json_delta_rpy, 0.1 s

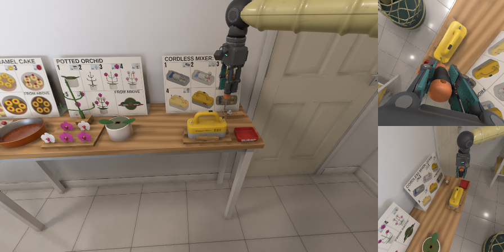R 749 -46 248, 0 1 -100, 89 46 1, 30. Camera 136 13 514, 78 12 -61, 16 -99 0

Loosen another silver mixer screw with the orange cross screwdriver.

{"arm": {"position": {"x": 0.0, "y": 1.3, "z": 0.4}, "rotation": {"roll": 0.0, "pitch": 0.1, "yaw": -12.0}, "grip": 0.19}}
